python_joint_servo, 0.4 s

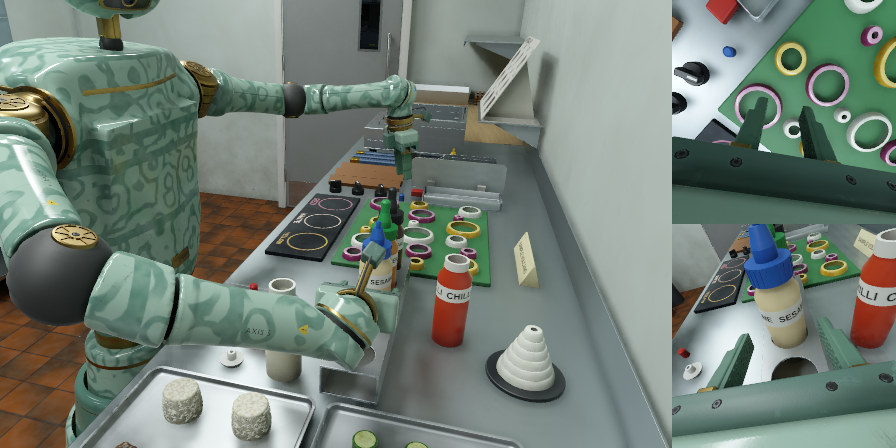R joints 82 42 -99 75 -28 60 -119, 540 -95 985, 0 95 -30, 100 0 0, 72. L joints 68 66 -52 80 108 -112 -103, 515 514 997, 14 8 -99, 52 -85 1, 36. Torso joints 342. Base. Camera 648 -761 1387, -22 89 -39, 97 25 2
right.servo_j([1.436, 0.726, -1.733, 1.316, -0.495, 1.044, -2.074])
right.gripper.move(0.072)
left.servo_j([1.179, 1.152, -0.904, 1.404, 1.879, -1.954, -1.795])
left.gripper.move(0.036)
torso.move(0.342)
base.move(0.000, 0.000, 0.000)

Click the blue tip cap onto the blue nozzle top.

right.servo_j([1.436, 0.725, -1.733, 1.314, -0.495, 1.046, -2.074])
left.servo_j([1.120, 1.139, -0.858, 1.094, 1.729, -1.774, -1.969])
